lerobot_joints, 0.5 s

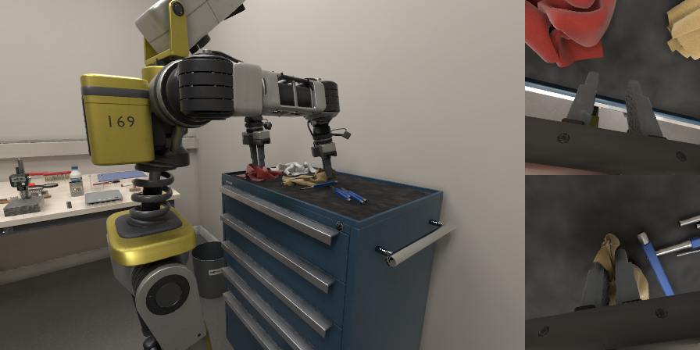R joints 90 -3 -101 45 -94 80 79, 594 -14 432, 18 -10 -98, -50 -87 0, 8. L joints 94 47 -93 120 -94 85 -102, 393 154 470, 11 -2 -99, 9 -100 3, 30. Torso joints 483. Base. Camera -117 -626 614, 55 81 -20, 83 -56 0
{"right_j1.pos": 90.5, "right_j2.pos": -2.7, "right_j3.pos": -100.7, "right_j4.pos": 44.8, "right_j5.pos": -93.9, "right_j6.pos": 80.0, "right_j7.pos": 78.7, "right_grip.pos": 7, "left_j1.pos": 93.6, "left_j2.pos": 47.5, "left_j3.pos": -92.7, "left_j4.pos": 120.3, "left_j5.pos": -93.7, "left_j6.pos": 85.5, "left_j7.pos": -101.8, "left_grip.pos": 28, "t1.pos": 482.6, "forward.pos": 0.0, "left.pos": 0.0, "turn_left.pos": 0.0}

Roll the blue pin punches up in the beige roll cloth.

{"right_j1.pos": 90.6, "right_j2.pos": -2.7, "right_j3.pos": -100.6, "right_j4.pos": 44.9, "right_j5.pos": -93.9, "right_j6.pos": 80.2, "right_j7.pos": 78.8, "right_grip.pos": 6, "left_j1.pos": 91.4, "left_j2.pos": 42.5, "left_j3.pos": -93.8, "left_j4.pos": 117.6, "left_j5.pos": -99.2, "left_j6.pos": 80.1, "left_j7.pos": -118.0, "left_grip.pos": 28, "t1.pos": 481.5, "forward.pos": 0.0, "left.pos": 0.1, "turn_left.pos": 0.0}
